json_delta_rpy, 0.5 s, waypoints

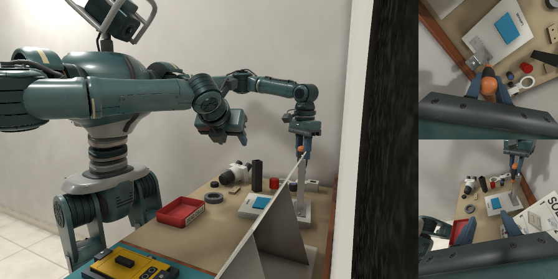R 438 89 294, -19 79 -59, 97 24 1, 54. L 527 400 202, 0 0 -100, -82 57 0, 29. Base. Camera 793 -459 418, -61 77 -18, 79 62 -2

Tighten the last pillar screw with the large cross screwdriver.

{"right": {"position": {"x": 0.1, "y": 0.3, "z": 0.0}, "rotation": {"roll": -0.7, "pitch": 0.3, "yaw": -0.3}}, "left": {"position": {"x": -0.7, "y": -1.6, "z": 8.5}, "rotation": {"roll": -0.1, "pitch": 0.4, "yaw": 10.7}, "grip": 0.01}, "base": {"forward": -0.1, "left": -0.1, "turn_left": 0.0}}
